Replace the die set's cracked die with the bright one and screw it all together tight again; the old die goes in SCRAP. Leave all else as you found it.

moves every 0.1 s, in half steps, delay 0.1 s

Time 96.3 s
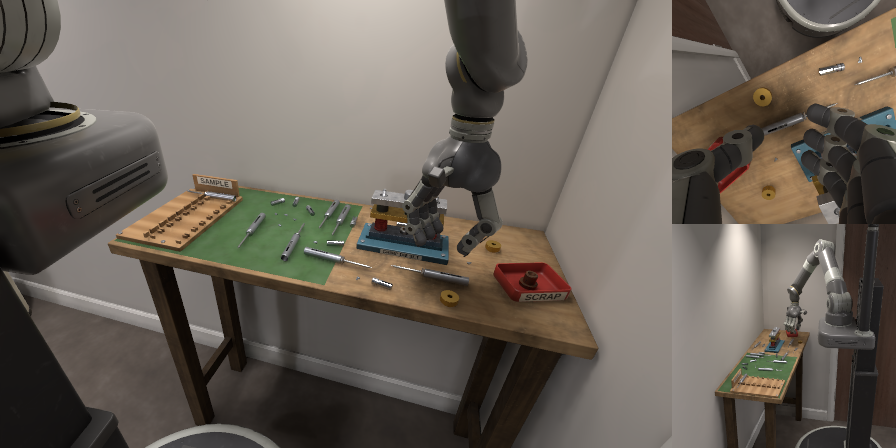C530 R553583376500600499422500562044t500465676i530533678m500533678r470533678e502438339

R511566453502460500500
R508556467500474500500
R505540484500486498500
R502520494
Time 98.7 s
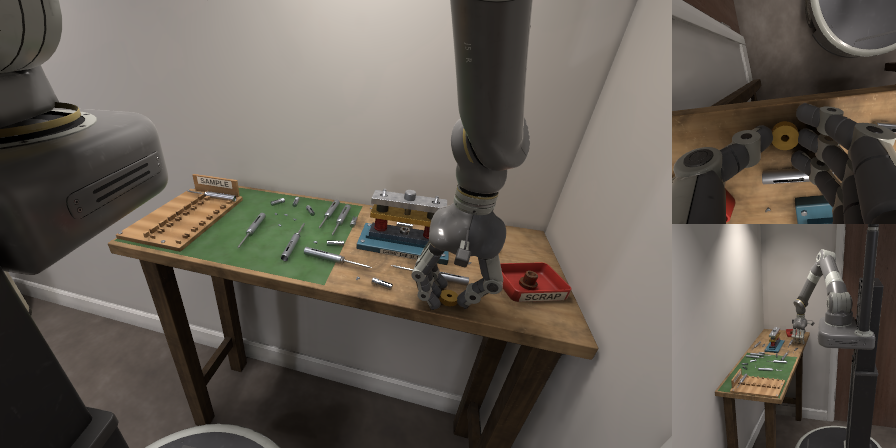C530 R555602369500600500410500543027t500475675i530522677m500525678r470520677e511450335

R485442525498492500500m500492498r500499500
R476428543498488500500
R469424560500482500500e468452508
R466430566500480502500e470458510
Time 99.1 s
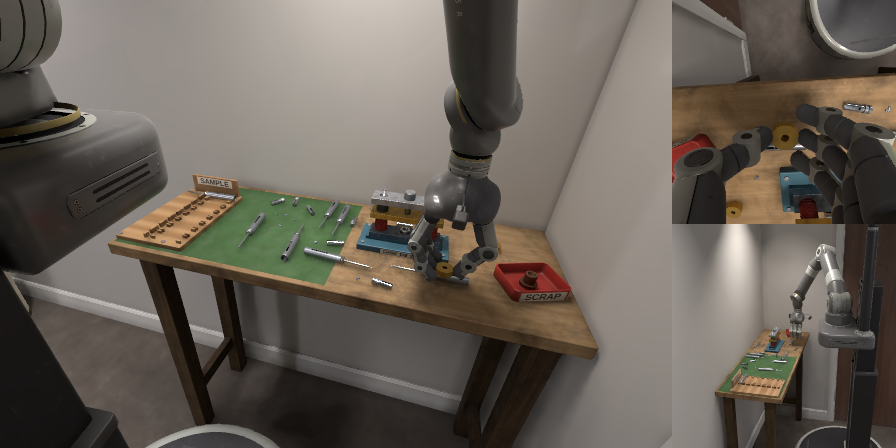C530 R549585379501600500406501533027t500475675i530521677m500525678r470519677e504440337

R464436568500478502500
R462440576500476502500
R460446578500476500500
R458450580500476500500
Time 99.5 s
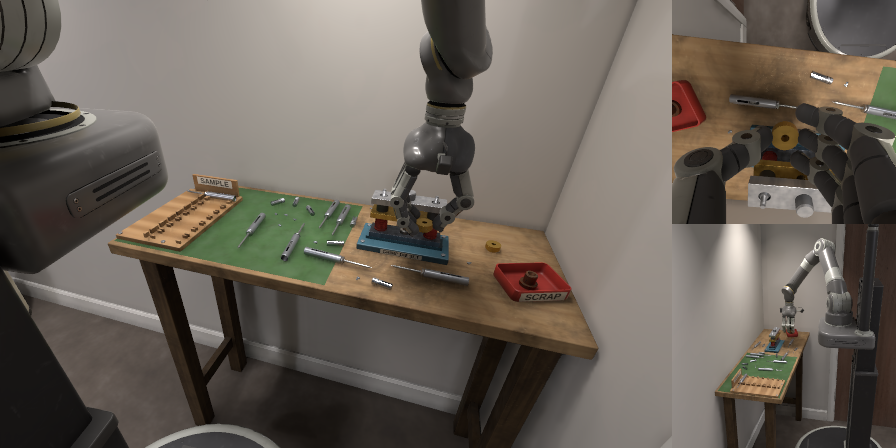C530 R542574394500600500402500518027t500475675i530521677m500525678r470519677e498433342

R456456581500476502500
R457462583500474502500
R458474580500474500500
R462486574500478500500
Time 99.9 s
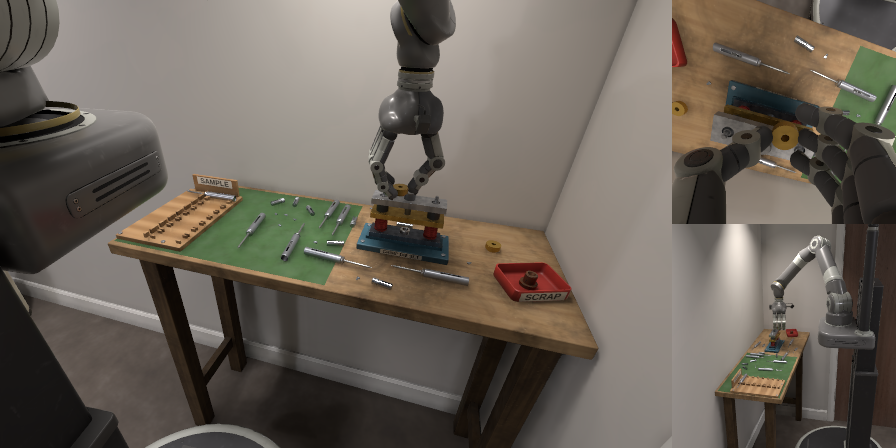C530 R533566412500600500400500499027t500475675i530521677m500525678r470519677e494430350

R473504552500484500500
R488518529500490500500
R497514510
R498504502502500500500
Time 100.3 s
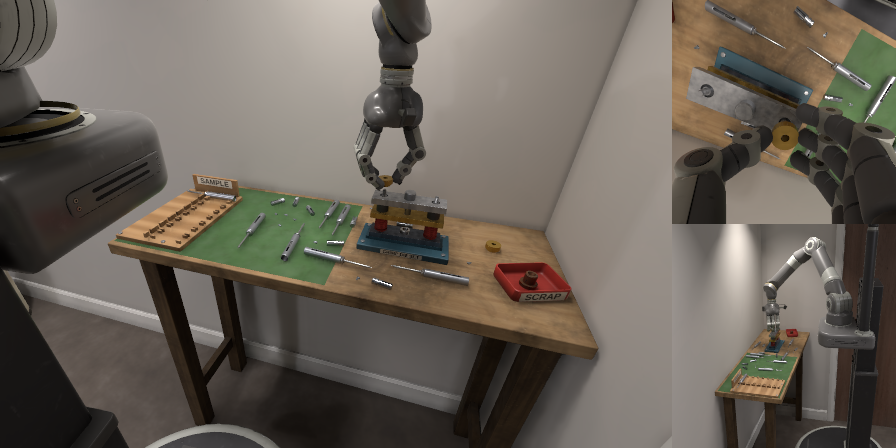C530 R529568420500600499400500490027t500475675i530521677m500525678r470519677e494433355

hold
hold
R502504498502500504500
R504508496502500506500
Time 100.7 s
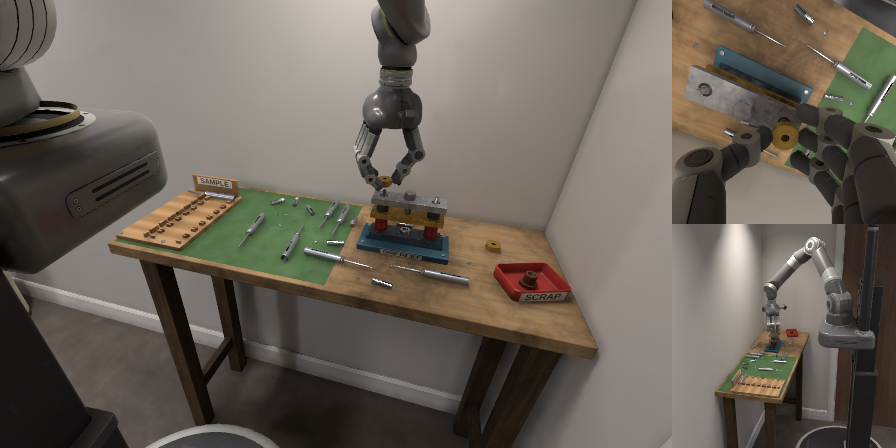C530 R529568419499600501400499490027t500475675i530521677m500525678r470519677e495433354

R504512496
R500512500
R498512502
R500512500
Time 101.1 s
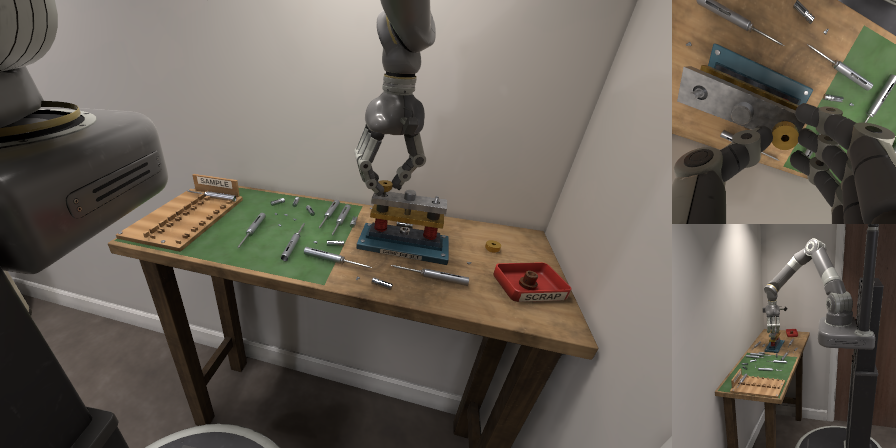C530 R529571419498600501400498490027t500475675i530521677m500525678r470519677e497435354

R500508498
hold
hold
Rt500504499m500494499
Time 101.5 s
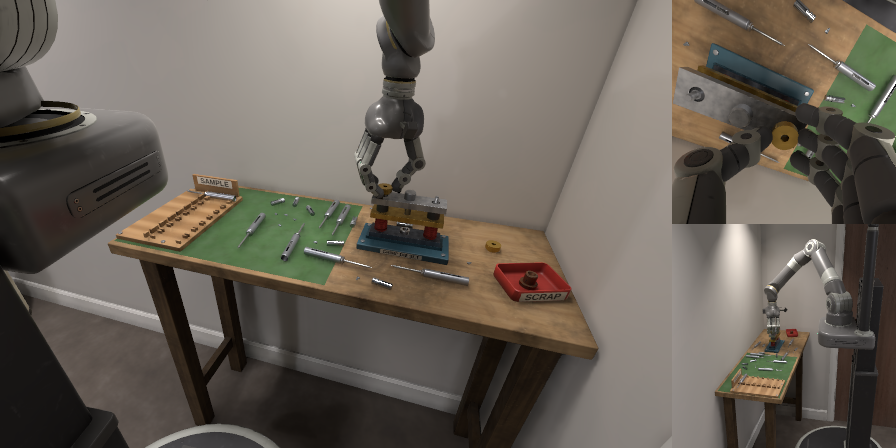C530 R529572419498600501400498490028t500474676i530521677m500525679r470519677e497435354

Rt500502500m500498500
Rt500499500i500501500m500501500r500501500
Rt500498500i500503500m500502500r500503500
Rt500497499i500504500m500504499r500504500
Rt500496499i500505500m500505499r500505500
Rt500495500i500506501m500503500r500507501
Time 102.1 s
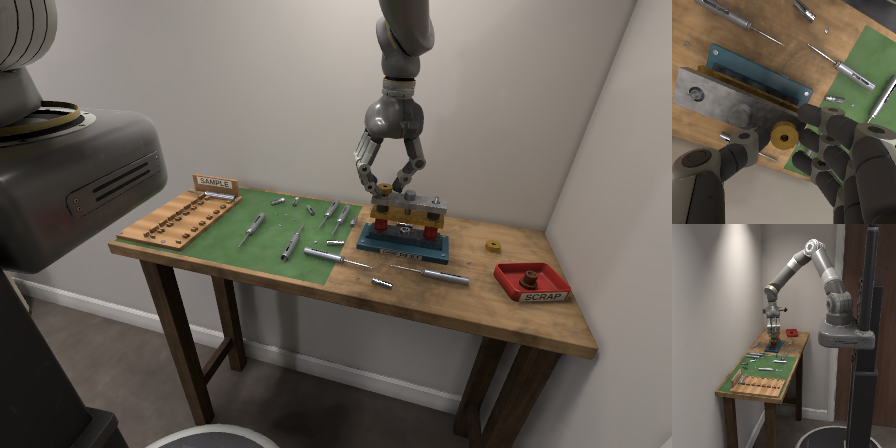C530 R529572419498600501400498490034t500472675i530524677m500529678r470523677e497435354

Rr500506501
Ri500504501r500505501
R492494494498500504500
R481490487496500506500
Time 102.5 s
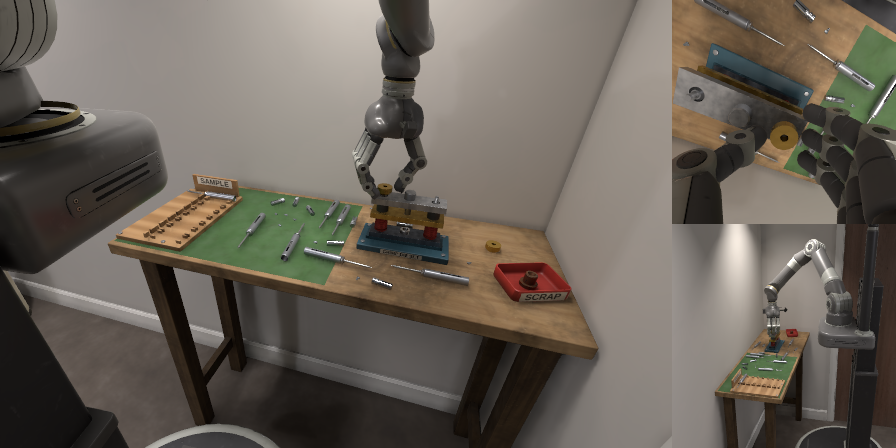C530 R528571418496600500401496490039t500468676i530529678m500530678r470529678e497435354

R472494474
R466500464
R451500477r500501500
R442500503t500505499
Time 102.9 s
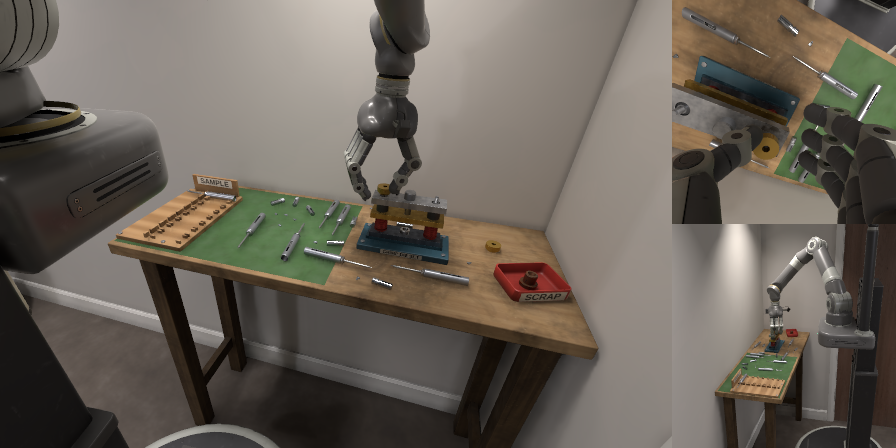C530 R520570412495600499400495491043t500464676i530530678m500530678r470530678e494431351

R452502535t500506499
R473504558t500505499
R509502562t500502500
R537502544t500499501
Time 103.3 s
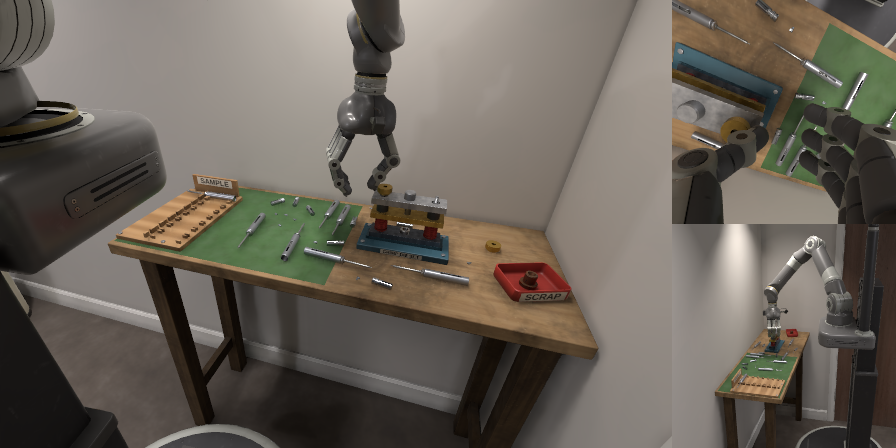C530 R517571423495600499401495491033t500473674i530530678m500530678r470530678e493432357

R551500513t500496501
R553500487t500493502
R542502460t500491502
R521506439t500490503
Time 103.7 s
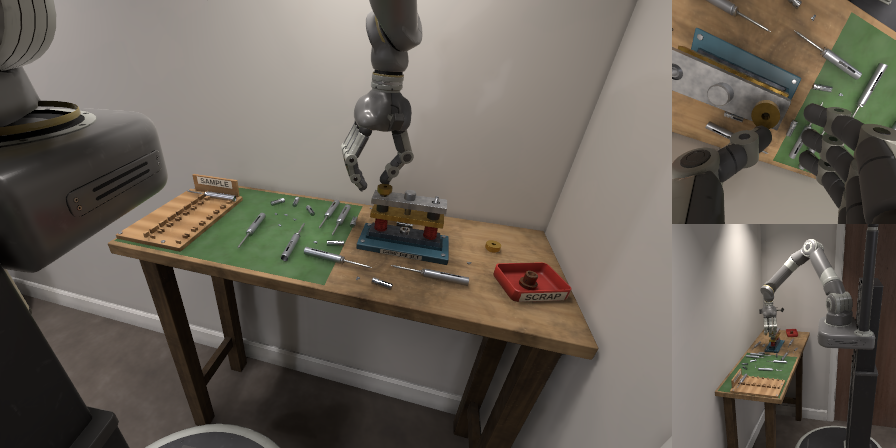C530 R525570422495600500401495490036t500471675i530530678m500530678r470530678e496435356

R489508439t500493502
R462508458t500495502e493484474
R445504491e488486495
R445500519t500502500
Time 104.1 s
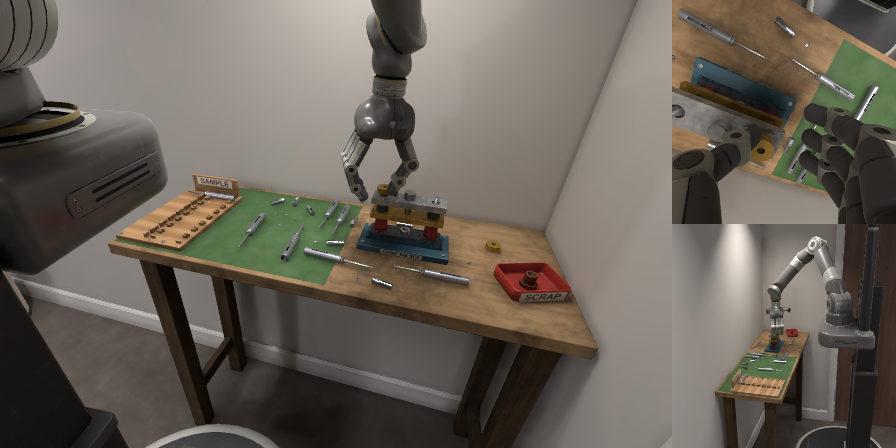C530 R520571412496600499400495491046t500460677i530530678m500530678r470530678e494431351

R461502546500498502500t500505499
R486502569t500506499
R522502569t500501500
R548504535
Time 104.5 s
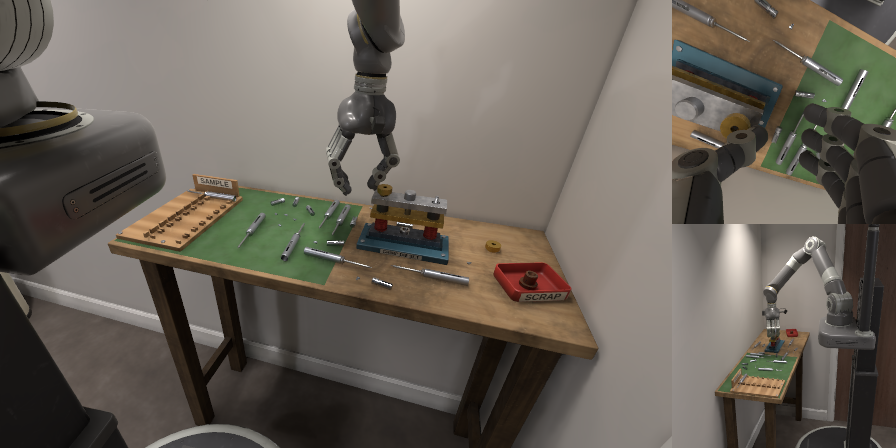C530 R516571423495600499401495491036t500471675i530530678m500530678r470530678e494433357

R556500497t500496501
R550500471t500494501
R527504448t500493501
R503506438t500494501
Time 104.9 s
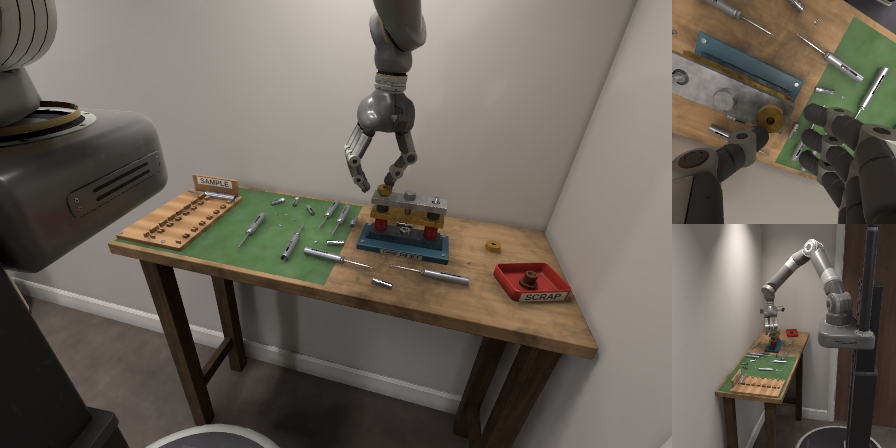C530 R526570418495600500401495490041t500466676i530530678m500530678r470530678e497435354

R471508450
R451506475
R446502509t500502500
R450502535t500505500
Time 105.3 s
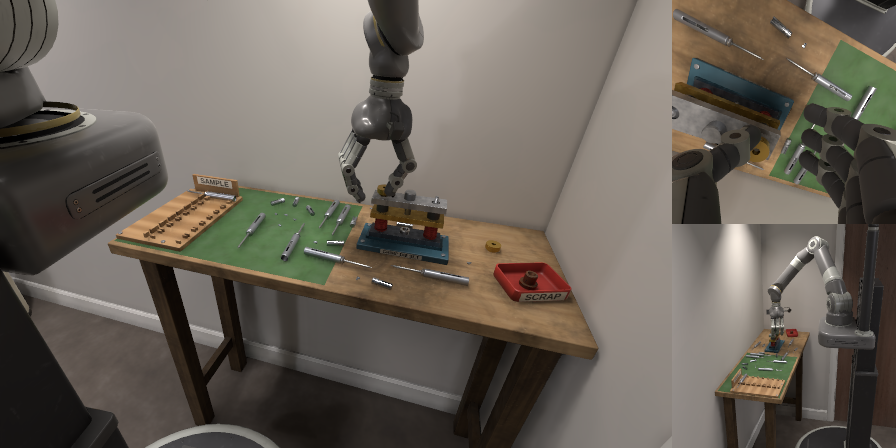C530 R519571412495600499400495492045t500462676i530530678m500530678r470530678e493430352

R475502559t500506500
R506502572t500503500
R537504546
R555502515
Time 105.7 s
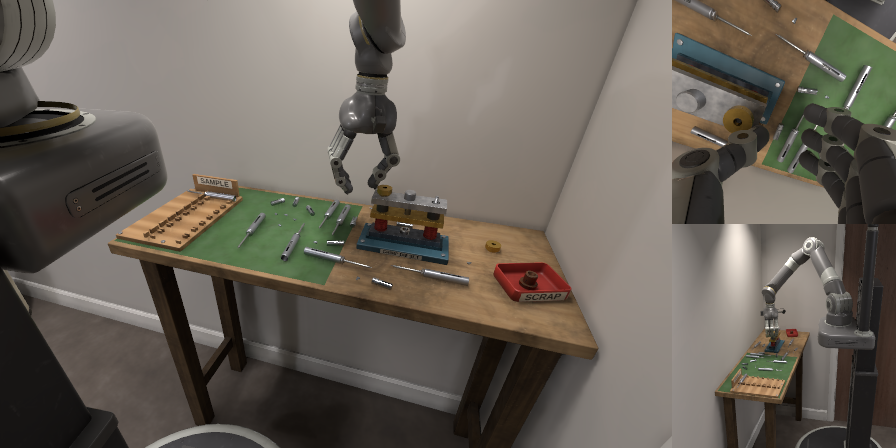C530 R519571424494600499401494490034t500473675i530530678m500530678r470530678e494434358

R553500483t500496501
R542502460t500493501
R524504463t500493501
Rt500494501
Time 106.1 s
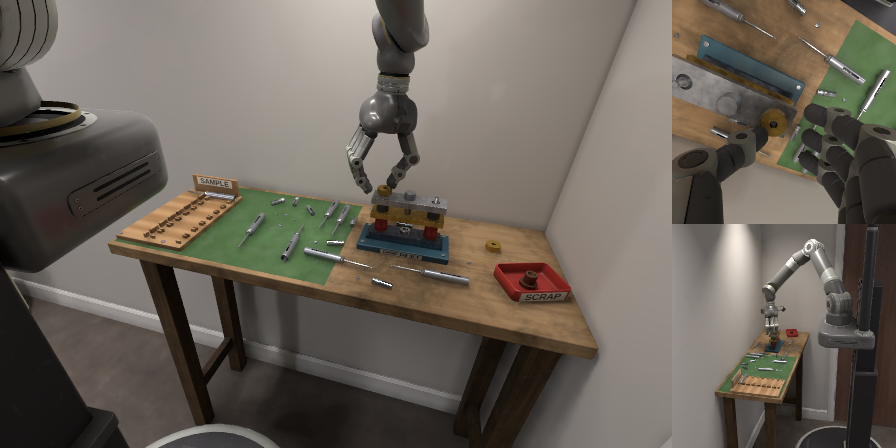C530 R527571419495600500401495490039t500468675i530530678m500530678r470530678e497435355

hold
Rt500498501
R498502494t500500501
R491500476
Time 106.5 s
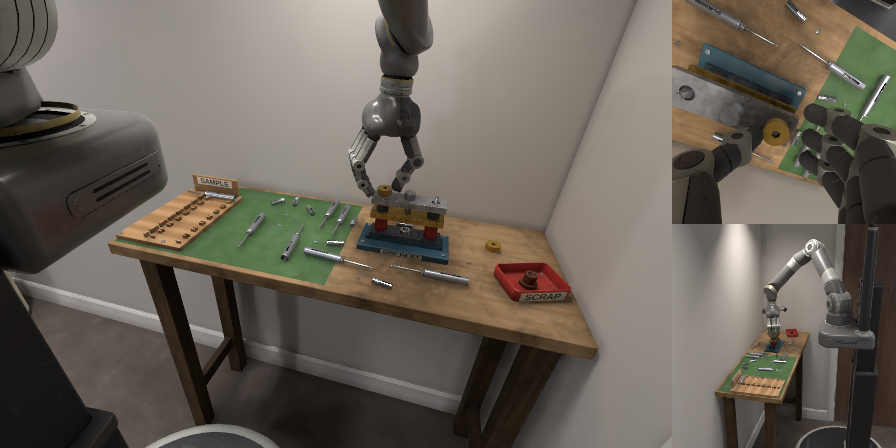C530 R527571418495600499401495490044t500463677i530530678m500530678r470530678e497435354

R480500459t500503500
R462500466t500504499
R449500487t500506499
R451500517t500506499
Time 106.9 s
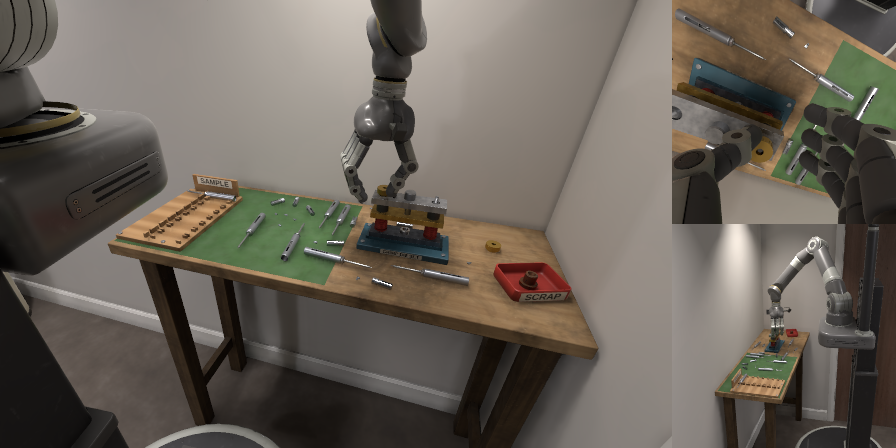C530 R519571412495600499401495491042t500465677i530530678m500530678r470530678e494431351

R462500540t500506499
R487500557t500504499
R515500557
R538500536t500499500
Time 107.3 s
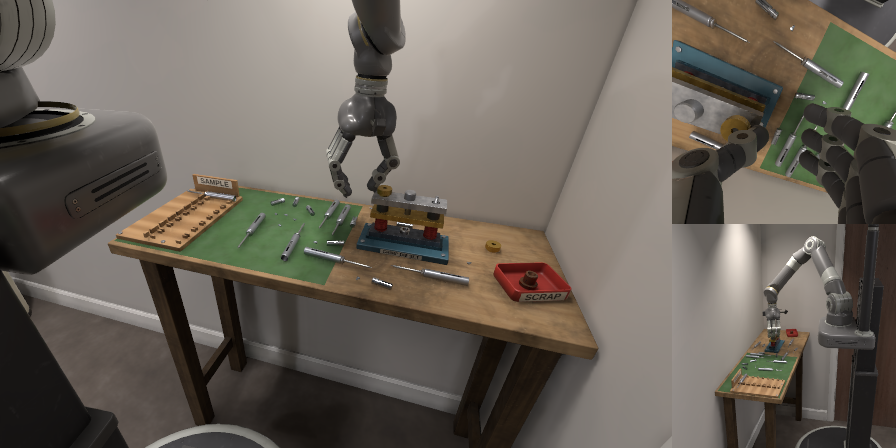C530 R516571422495600499401495491034t500473675i530530678m500530678r470530678e493433357

R553500513t500496501
R553500485t500493502
R544500459t500490502
R521504439t500489502e508494461
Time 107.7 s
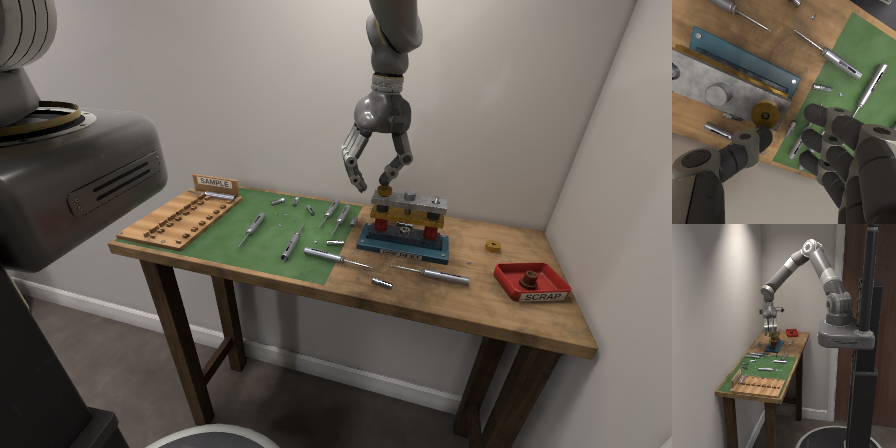C530 R525571422495600500401495489035t500472675i530530678m500530678r470530678e496435356

R491508438t500492502
R466506460t500494502
R453500485
R466488496t500500501
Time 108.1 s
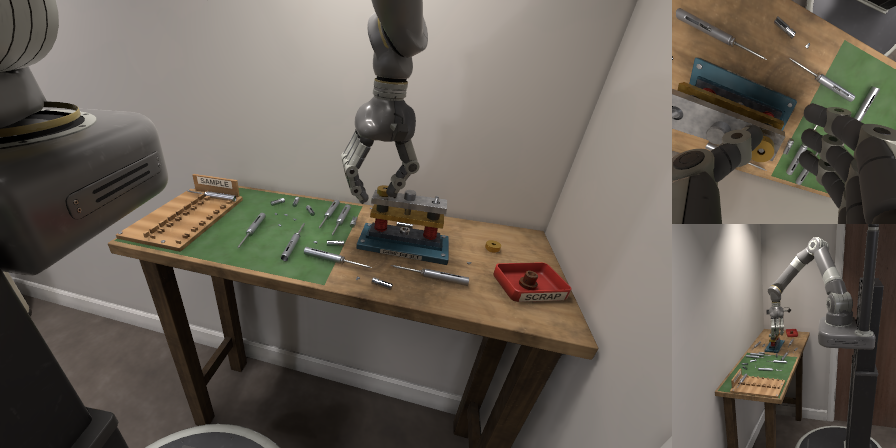C530 R520571412495600500401495491045t500462677i530530678m500530678r470530678e494431350

R494478504t500502500
R540484528t500504499
R571498546t500504499
R554518535t500504499
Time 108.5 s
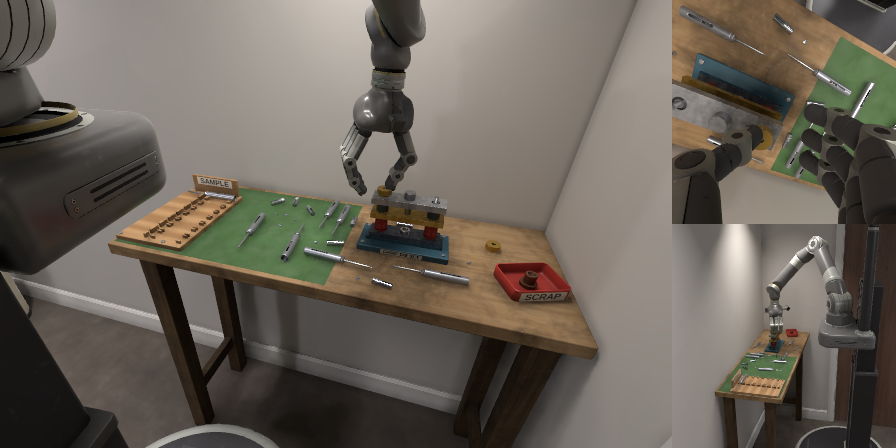C530 R528569418494600499401494490041t500465676i530530678m500530678r470530678e496434352

R519526511t500505499i500496500m500495499r500496500
R498518498t500513499i500488500m500487499r500489500
Ri500488500m500488500r500489500
Rt500502500i500499500m500501500r500501500
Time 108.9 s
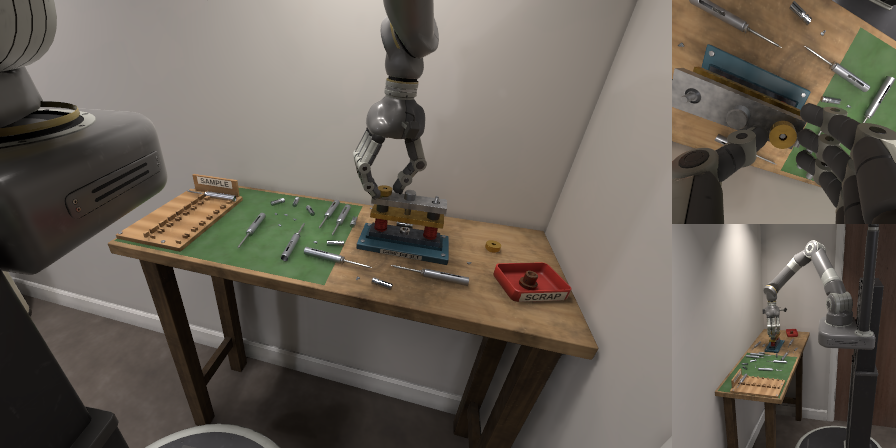C530 R529572419495600499401495490026t500474676i530520678m500523679r470521678e499437354

Rt500504498i500501499m500499499r500501499
R498502500t500511495i500498498m500493497r500497498
Rt500519492i500492497m500488496r500491497
hold
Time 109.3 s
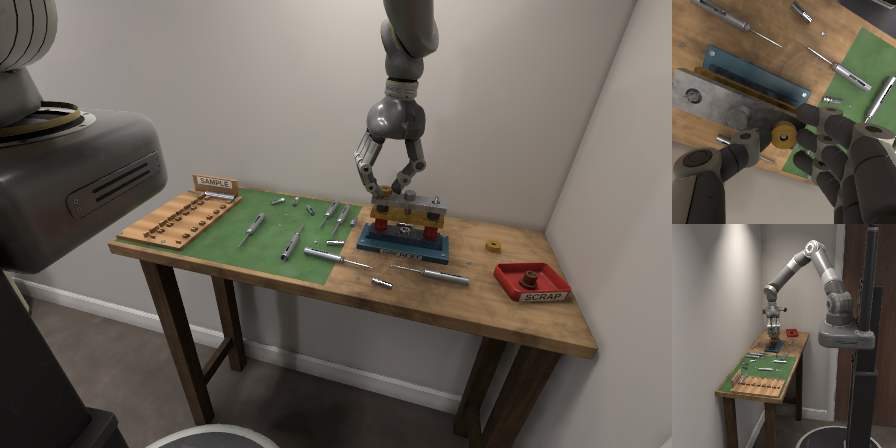C530 R529572419495600499401495490025t500476675i530519676m500524678r470520676e499437354

Rt500517494i500493498m500487496r500494499
Rm500485496r500496499
hold
Rt500516495i500498500r500498500
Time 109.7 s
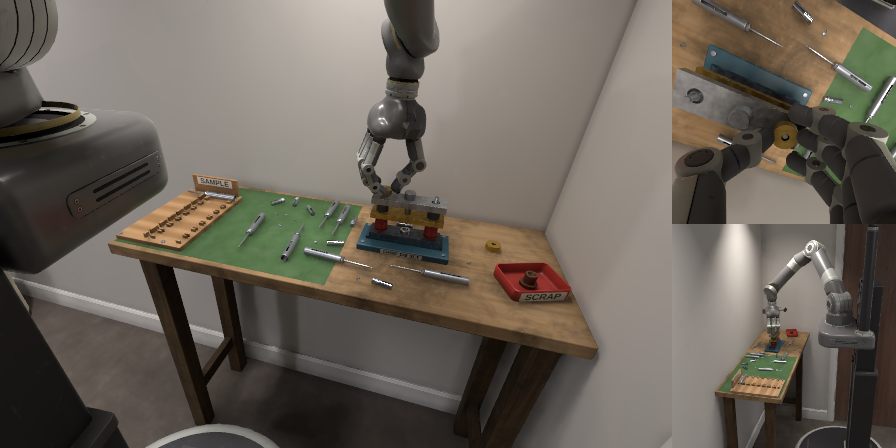C530 R530572419495600500401495490024t500478674i530512675m500525678r470513675e499437354

R496502500500508500500m500484495
R496502500500540500500t500516494m500483495
R494502498500574500500t500517494i500498500m500482495r500498500
R494502500500590500500
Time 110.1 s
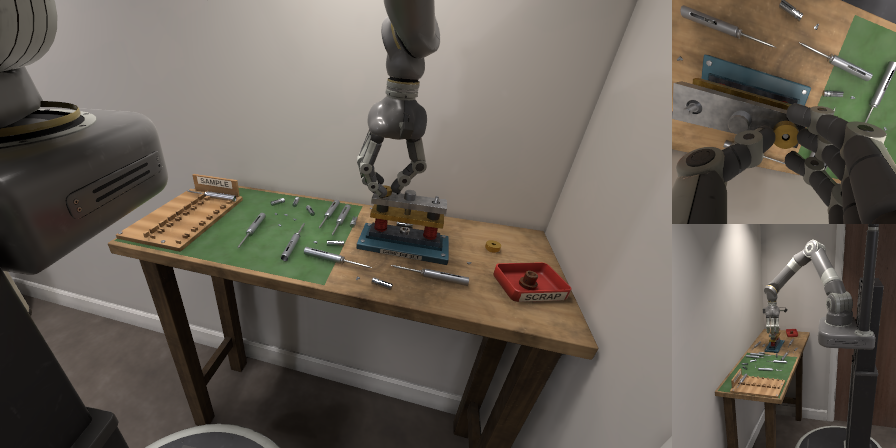C530 R529572419495600502404495528024t500478675i530511675m500525678r470512675e497436355

R496502500500594502500m500481494
R496502500500594502500r500499500
R496502502500594500500
R496502502500594500500
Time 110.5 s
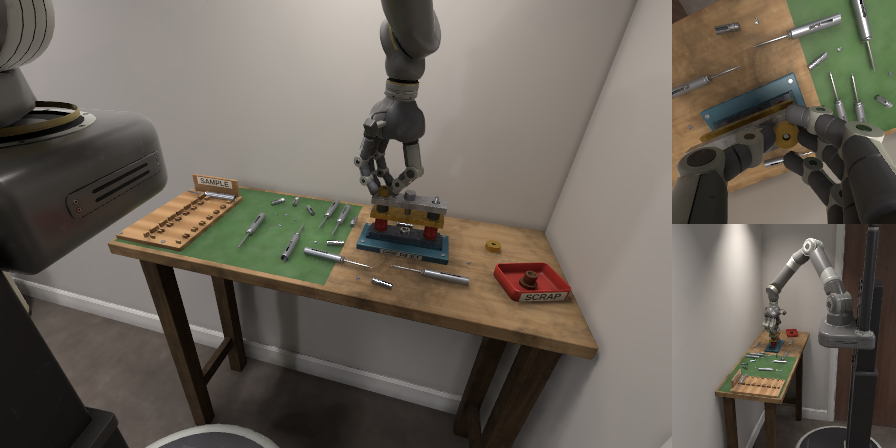C530 R529572418497600505445494583023t500479675i530510675m500525679r470511675e492432359

R498502504500592500500
R498502504498592500500i500499500m500479494r500499500
R500502504498594500500
R500502504500594498500
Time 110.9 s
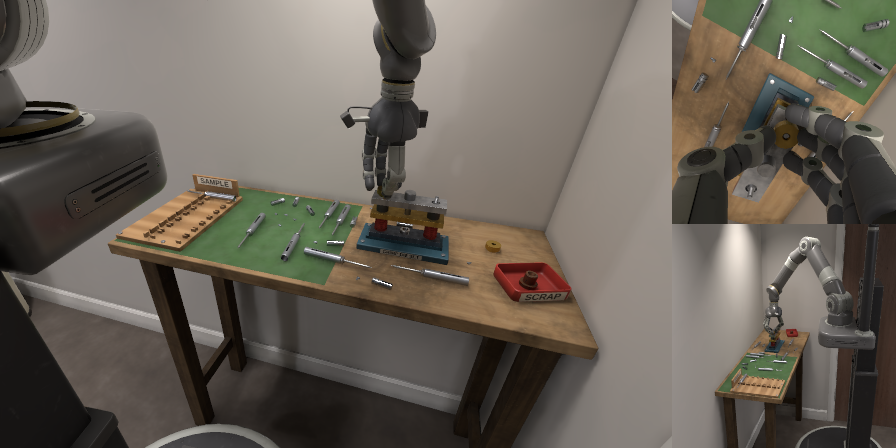C530 R529572418499600505503495600023t500479675i530509675m500525679r470510675e486429366

R502502502500586498500t500513496m500484495
R502504502500554500500t500504499m500495499
R504504502500520500500t500499500i500501500m500501500r500501500
Rt500498500i500503500m500502500r500503500
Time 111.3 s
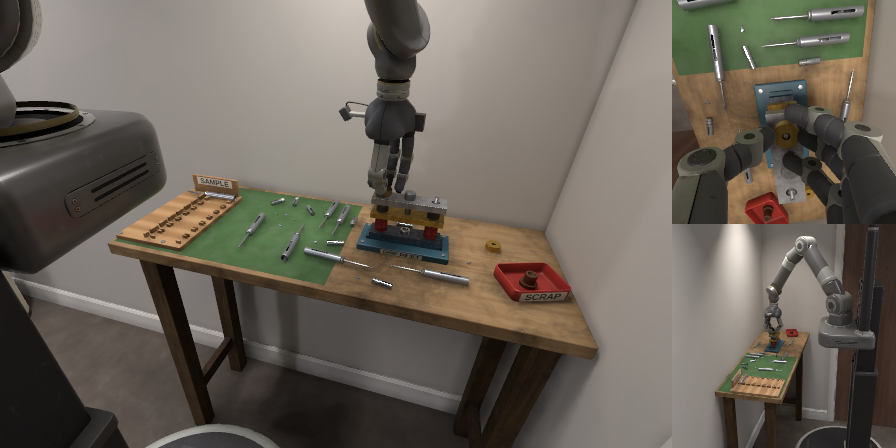C530 R528572419502600505543495590025t500477675i530509675m500526679r470510675e482428370

Rt500497499i500505500m500503499r500505500
Rt500496499i500505500m500504499r500505500
Rt500490500i500516502m500508499r500515502
Rt500488501i500516503m500504500r500515503
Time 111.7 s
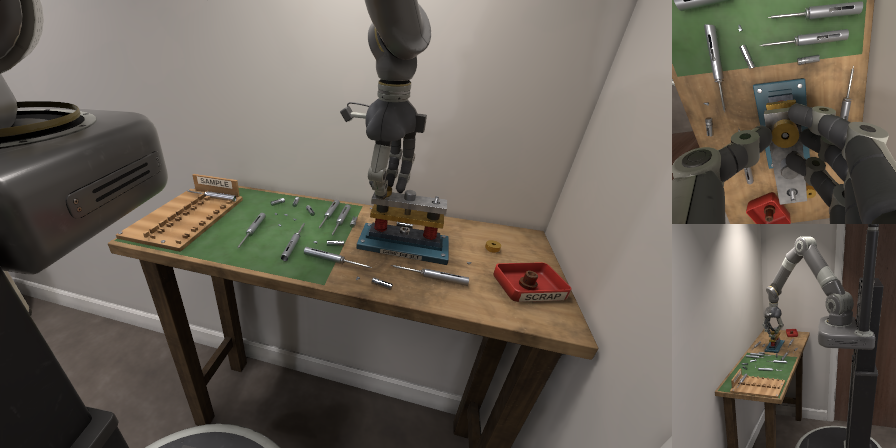C530 R529573419502600505543495590035t500473675i530516675m500531678r470517675e482428370

Rt500492501i500514503m500501500r500513503
Rt500498501m500498500r500507502
Ri500504501r500504501
hold
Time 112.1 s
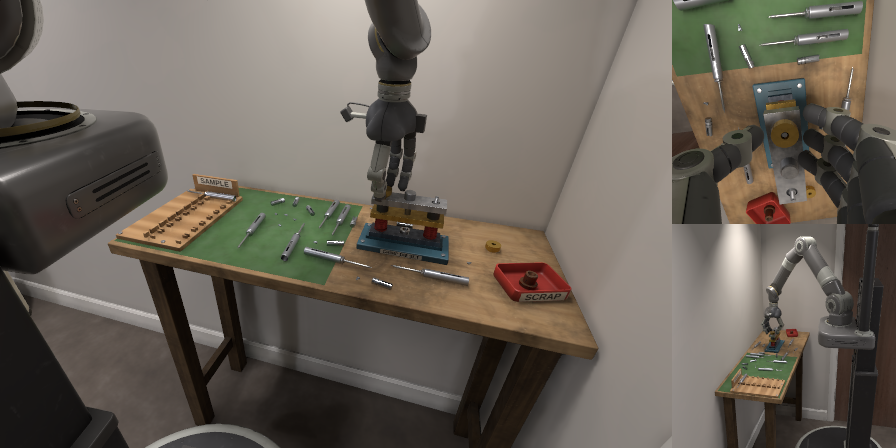C530 R529573419502600505543495590042t500466676i530530678m500532678r470530678e482428370

R500498500
R500496500
R500494500
hold
hold
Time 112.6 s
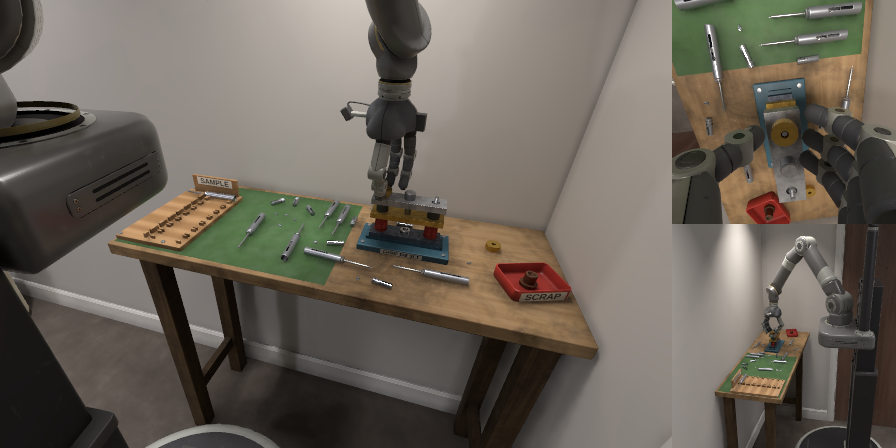C530 R529572419502600505543495590042t500466676i530531678m500531678r470531678e482428370

hold
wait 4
R506484500
R516468499t500498500i500502500m500502500r500503500
R542462496500498500500
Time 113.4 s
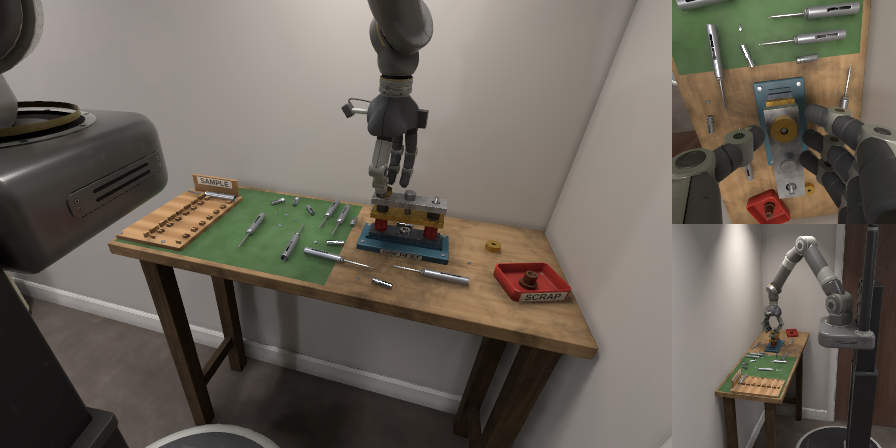C530 R531568419502600505543495590042t500466676i530531678m500532678r470531678e481426369

R568470492498494500500i500502500r500502500
R588484491498492502500
R596500491498492502500
R598512490498494500500e556552495
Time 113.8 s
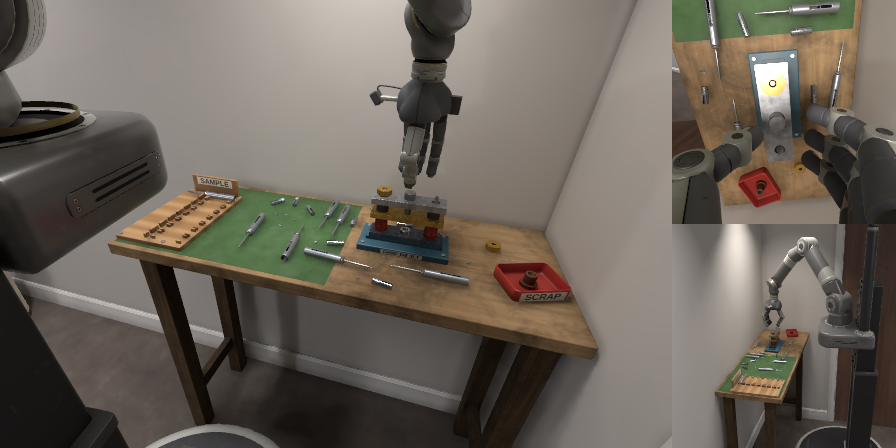C530 R548564417501600503539497592045t500465676i530533678m500533678r470533678e488432367

R596520493498494500500
R596526491498492500500
R594534491498492498500
R590542491498494498500
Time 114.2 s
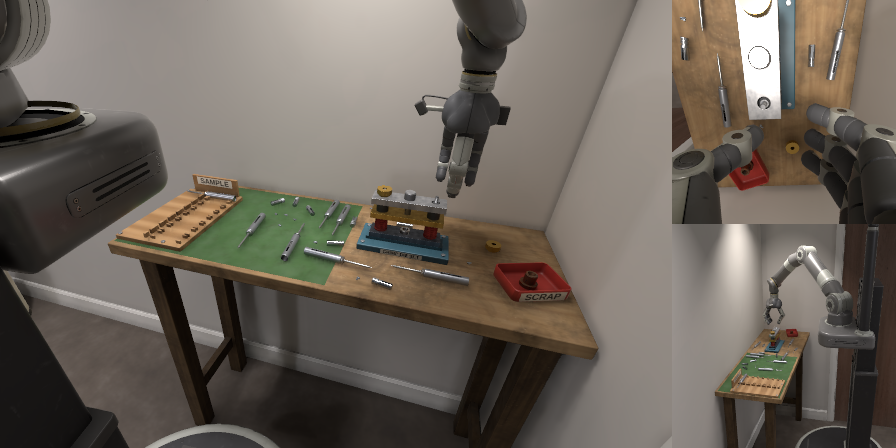C530 R569570415500600501533499594045t500465676i530533678m500533678r470533678e501447367

R586548491498494500500
R580556492500494500500
R572566494500494498500
R558574497
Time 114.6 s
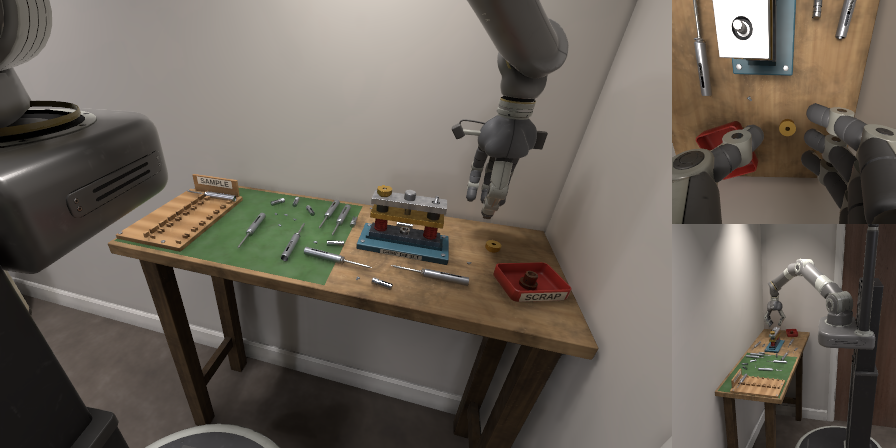C530 R587582413499600500529500596045t500465676i530533678m500533678r470533678e510469369

R542576498500496498500
R522562499
R508542500
R502520502
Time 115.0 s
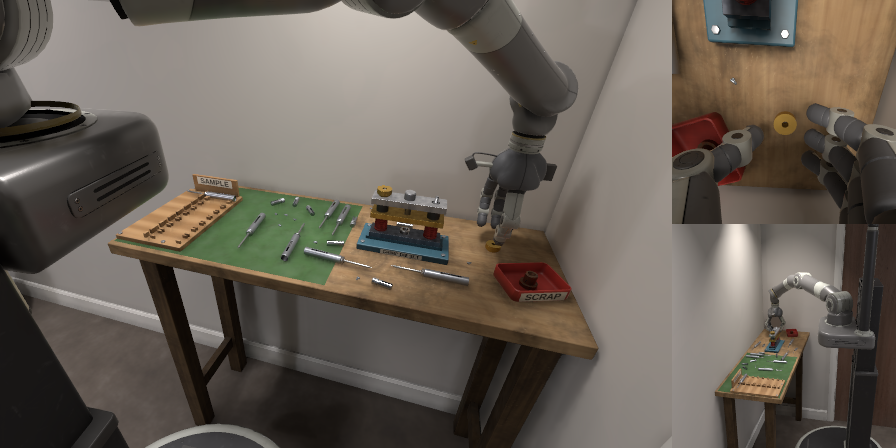C530 R593596412499600500527501596045t500465676i530533678m500533678r470533678e513486370

hold
hold
hold
R498512500
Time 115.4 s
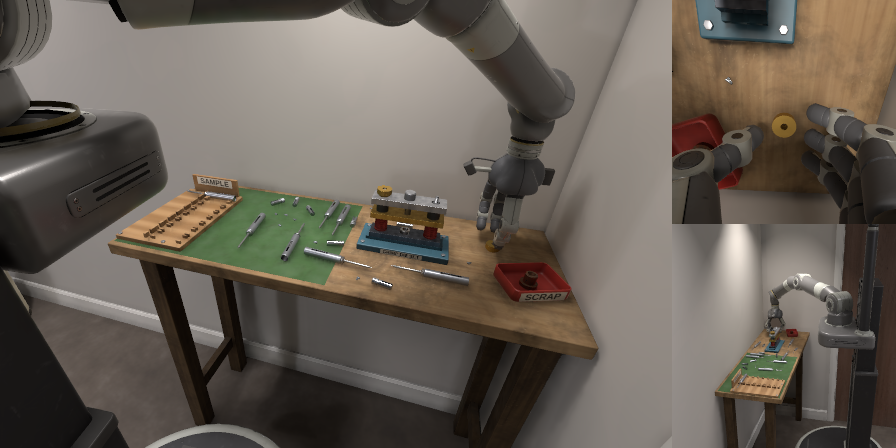C530 R593596412500600500527500596045t500465676i530533678m500533678r470533678e513487370

R498526502
R500532502
R502526502500500498500t500504500i500495500m500495500r500495500
R500516500t500512500i500488500m500488500r500487500
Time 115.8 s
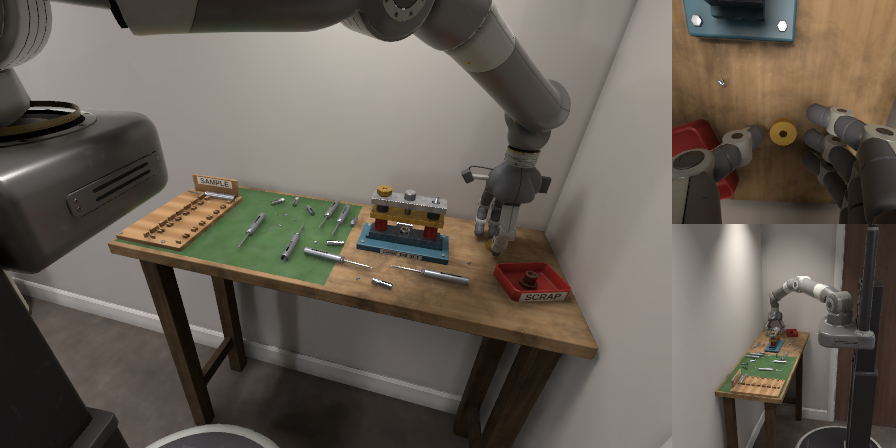C530 R593602413500600500527500596044t500465676i530532678m500533678r470532678e514492371

R500506500t500512500i500488500m500487500
Rt500505500i500498500m500497500r500498500
Rt500502499i500500499m500499499r500500499
Rt500504498i500499499m500497498r500499499
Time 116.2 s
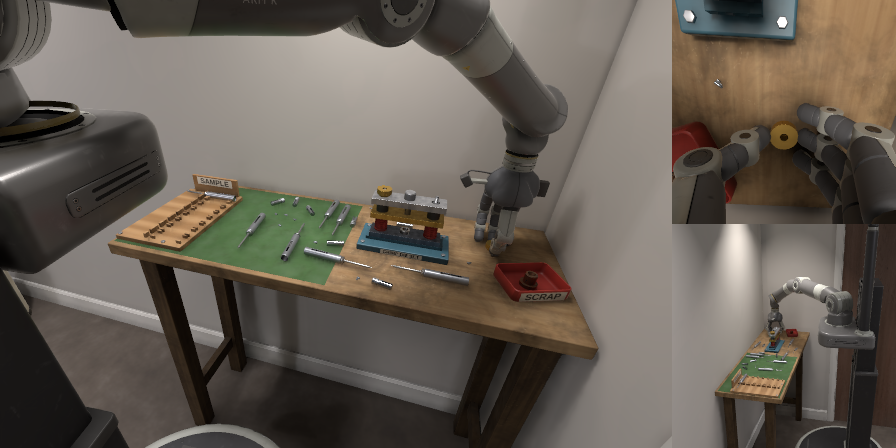C530 R593603413500600500527500596029t500473676i530524678m500525678r470523678e514492371

Rt500506498i500497499m500495498
hold
Rt500506498i500497499m500494498r500497499
hold
Ri500498500m500493499
